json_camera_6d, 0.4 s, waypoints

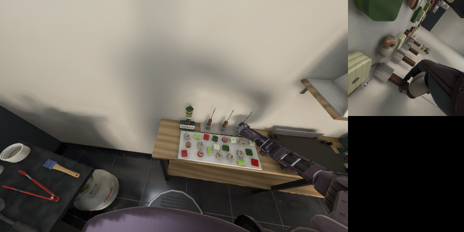R 391 52 676, 11 -66 75, -99 -10 6, 4, tips 13 28 104, 13 51 105, 6 38 53, -9 36 47, -18 35 43. Base. Head 8 52. Camera 648, 0 -62 -79
{"arm": {"position": [0.391, 0.052, 0.676], "rotation": [-0.037, 0.748, 0.663, -0.993, -0.103, 0.062], "gripper": 0.004, "thumb": [0.013, 0.028, 0.104], "index": [0.013, 0.051, 0.105], "middle": [0.006, 0.038, 0.053], "ring": [-0.009, 0.036, 0.047], "little": [-0.018, 0.035, 0.043]}, "base": [0.000, 0.000, 0.000], "head": [0.140, 0.906]}

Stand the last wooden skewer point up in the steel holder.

{"arm": {"position": [0.391, 0.053, 0.676], "rotation": [-0.036, 0.749, 0.661, -0.994, -0.097, 0.056], "gripper": 0.007, "thumb": [0.012, 0.025, 0.104], "index": [0.013, 0.054, 0.105], "middle": [0.006, 0.038, 0.052], "ring": [-0.009, 0.036, 0.047], "little": [-0.018, 0.035, 0.043]}, "base": [0.000, 0.000, 0.000], "head": [0.140, 0.906]}
